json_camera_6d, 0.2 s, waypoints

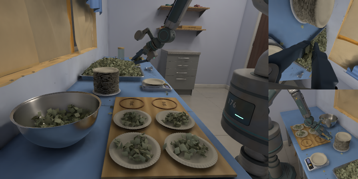R 1 -186 941, -68 39 62, -46 -89 5, 11. Base. Camera 342, 3 -94 -33
{"arm": {"position": [0.001, -0.186, 0.941], "rotation": [-0.575, 0.250, -0.779, -0.457, -0.888, 0.053], "gripper": 0.011}, "base": [0.000, 0.000, 0.000]}

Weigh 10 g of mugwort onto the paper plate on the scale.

{"arm": {"position": [0.030, -0.167, 0.980], "rotation": [-0.628, 0.240, -0.740, -0.436, -0.896, 0.080], "gripper": 0.011}, "base": [0.000, -0.001, 0.000]}
